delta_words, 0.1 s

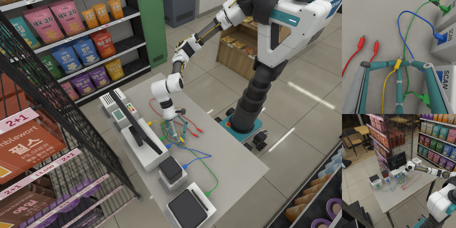R 1 791 419, 28 84 -46, -85 0 -52, 8, tips 0 -15 197, 7 5 196, -6 5 195. Base. Camera 801, -5 80 60, 100 6 0

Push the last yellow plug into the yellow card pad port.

R left 3 up 10 away 4 cw 1 open 5t500525490i482481489m515484492 B500500500
